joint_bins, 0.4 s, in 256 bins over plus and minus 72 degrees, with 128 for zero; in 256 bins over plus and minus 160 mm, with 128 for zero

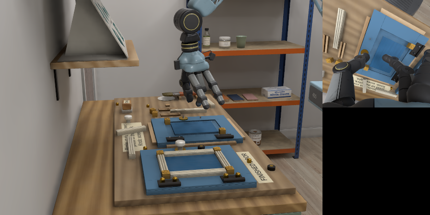R joints 25 26 28 113 -18 50 -103, 619 -35 126, -9 -4 -99, -45 89 1, 35, tips 0 -31 176, 30 125 157, 0 28 178, -30 125 157. Torso joints 529. Base. Camera 743 1292 507, 0 -95 -30, -100 1 -1

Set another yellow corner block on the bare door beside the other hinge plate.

120 134 110 116 132 124 178 59 128 128 128 128 128 128 128 128 128 128 128 128 128 128 128 128
